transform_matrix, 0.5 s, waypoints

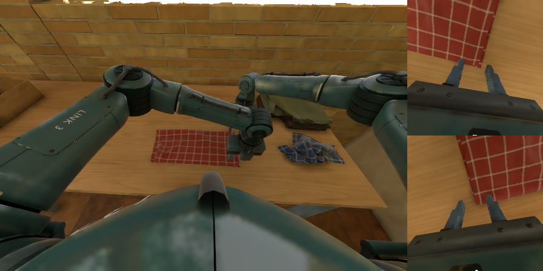R 528 -122 48, -12 5 -99, 2 100 5, 45. L 380 -110 49, 12 5 -99, 1 -100 -5, 44. Base. Head 3 50. Camera 106 4 496, 64 3 -77, 5 -100 0
right matrix: -0.993 0.022 -0.118 0.528 0.016 0.999 0.050 -0.122 0.119 0.048 -0.992 0.048; gripper: 0.045
left matrix: 0.992 0.014 0.123 0.380 0.008 -0.999 0.050 -0.110 0.123 -0.049 -0.991 0.049; gripper: 0.044
base: 0.000 0.000 0.000
head: 0.051 0.871

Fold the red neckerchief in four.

right matrix: -0.993 0.005 -0.119 0.528 -0.001 0.999 0.046 -0.121 0.119 0.046 -0.992 0.043
left matrix: 0.992 0.003 0.123 0.381 -0.003 -0.999 0.048 -0.116 0.123 -0.048 -0.991 0.044
